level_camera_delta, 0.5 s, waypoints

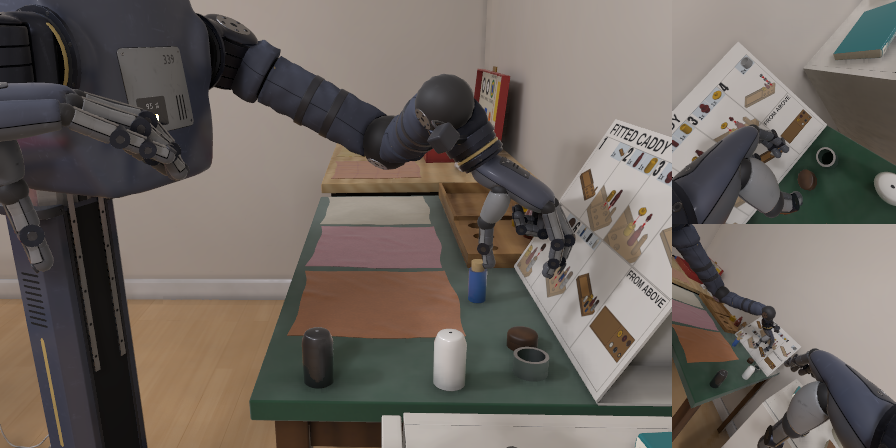R -182 118 444, 43 87 24, 75 -50 43, 96, tips 15 -12 123, 21 106 124, 4 106 125, -13 107 122, -28 104 102. L 226 274 710, 0 100 1, -94 -1 35, 57, tips 14 -10 124, 24 -82 126, 6 -83 125, -10 -41 66, -21 -39 59. Base. Camera 1150, -1 29 96, 100 3 0

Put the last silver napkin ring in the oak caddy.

R500500500 L504561449499503499500t500499500i500500500m500500500r500500500l500500500 B500500500
